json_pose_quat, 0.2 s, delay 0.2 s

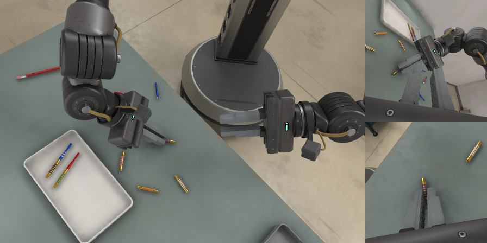R 632 -373 17, 7 69 -72, 100 -10 0, 6. L 644 -249 141, 6 -97 -25, -65 -23 73, 16. Camera 875 -381 636, -42 9 -90, -4 99 11
{"right": {"position": [0.632, -0.373, 0.017], "rotation": [0.251, -0.687, -0.623, -0.276], "gripper": 0.006}, "left": {"position": [0.644, -0.249, 0.141], "rotation": [0.565, 0.748, -0.256, 0.235], "gripper": 0.016}}

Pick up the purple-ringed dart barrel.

{"right": {"position": [0.634, -0.372, 0.078], "rotation": [0.202, -0.648, -0.649, -0.343], "gripper": 0.000}, "left": {"position": [0.644, -0.248, 0.142], "rotation": [0.582, 0.764, -0.203, 0.194]}}
